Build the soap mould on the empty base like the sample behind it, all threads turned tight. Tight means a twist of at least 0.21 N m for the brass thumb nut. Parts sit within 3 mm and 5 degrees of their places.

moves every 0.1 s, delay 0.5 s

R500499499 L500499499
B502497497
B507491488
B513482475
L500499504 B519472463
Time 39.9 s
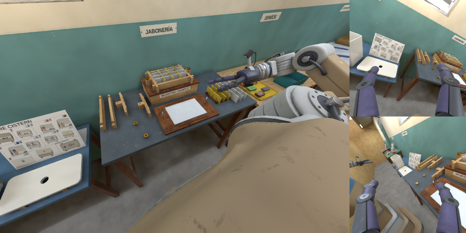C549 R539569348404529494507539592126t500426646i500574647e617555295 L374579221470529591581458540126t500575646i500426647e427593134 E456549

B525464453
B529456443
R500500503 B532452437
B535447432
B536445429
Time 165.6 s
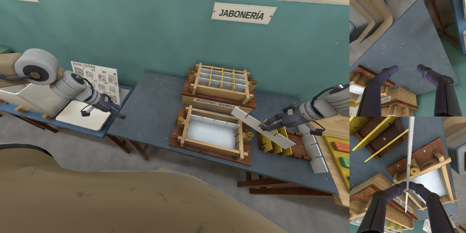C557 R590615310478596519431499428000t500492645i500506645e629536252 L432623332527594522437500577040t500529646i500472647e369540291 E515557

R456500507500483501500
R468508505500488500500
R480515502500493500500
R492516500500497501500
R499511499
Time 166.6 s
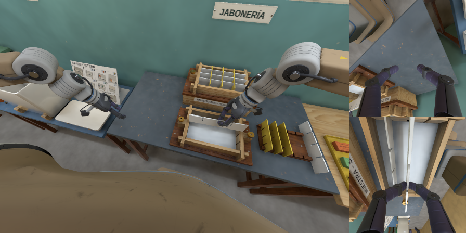C557 R550620317472596504475496403000t500492645i500506645e606538276 L432622332527594522437500577040t500529646i500472647e370540290 E515557

hold
hold
hold
hold
hold
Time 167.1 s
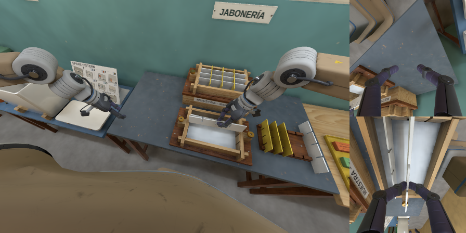C557 R550621317472596504475497403000t500492645i500506645e606538276 L432622332527594522437500577040t500529646i500472647e369540290 E515557

hold
hold
R502499498
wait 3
R502501499
R503503499
R502504499500500499500
R501503498
R500502497
R500502497
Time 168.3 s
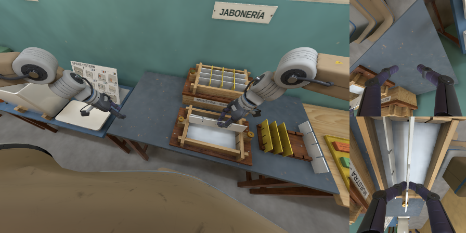C557 R551621317471596504475497403000t500492645i500506645e606538276 L432622332527594522437500577040t500529646i500472647e369540290 E515557

R501502499
R501502501
R500503500
R499504499
R499505498
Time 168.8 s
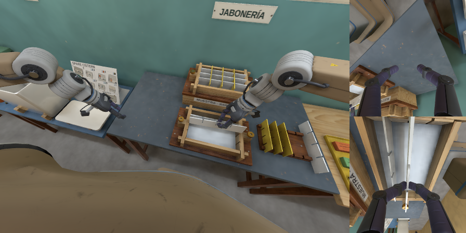C557 R551623316472596504475497403000t500492645i500506645e606539276 L432622332527594522437500577040t500529646i500472647e369540290 E515557

R500505498
R500503498501500501500
R501501498
R502501499500500501500
R502502500500500502500
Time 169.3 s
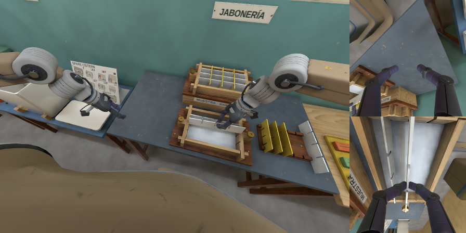C557 R551626317472596504475497403000t500492645i500506645e605541276 L432622332527594522437500577040t500529646i500472647e369540290 E515557

R502504499501500503500
R503506497501500503500
hold
hold
hold
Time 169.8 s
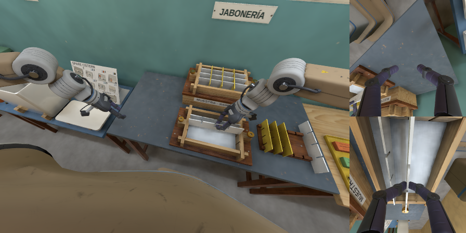C557 R551628317471596504475497403000t500492645i500506645e606543276 L432622332527594522437500577040t500529646i500472647e369540290 E515557

R501505499501500501500
R502512498501500502500
R502512498
R501509498
R501504499
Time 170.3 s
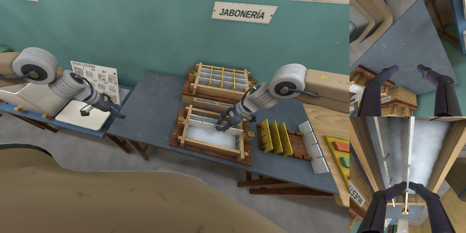C557 R551630317468595505475497403000t500492645i500506645e607545275 L432622332527594522437500577040t500529646i500472647e369540290 E515557

R501501499
hold
hold
Rt500512494i500480489
Rt500501500i500499500
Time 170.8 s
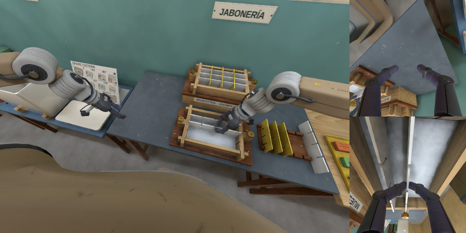C557 R552635317467594506475497403000t500492645i500506645e608548274 L432622332527594522437500577040t500529646i500472647e369540290 E515557

Rt500498500i500502500
Rt500496500i500504500
Rt500494500i500507500
Rt500493500i500508500
Rt500496501i500505501
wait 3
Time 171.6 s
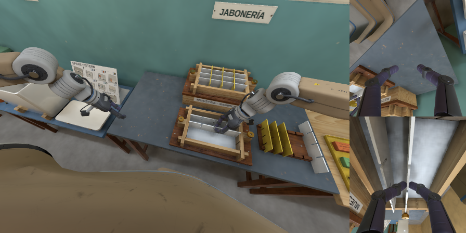C557 R552635317467594506475497403005t500488645i500510646e608548274 L432622332527594522437500577040t500529646i500472647e369540290 E515557

R500494498
R500486498
R506479498500502500500
R516474496500506500500
R529477493500511500500
R539484491500515500500
